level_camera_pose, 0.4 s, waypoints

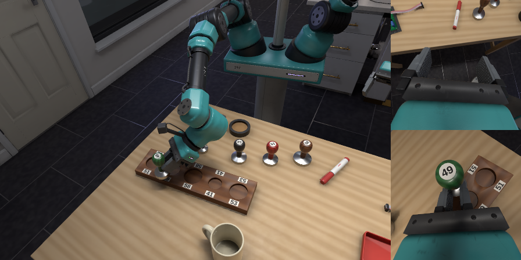R -147 632 504, -75 61 -25, -31 1 95, 17. L 547 559 669, -56 60 -57, -67 8 74, 94. Camera 716, -7 70 71, 100 9 0
R463658376425561475469501595017 L637640417444560443433508574094

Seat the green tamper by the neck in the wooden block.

R470661383422561489487500599013
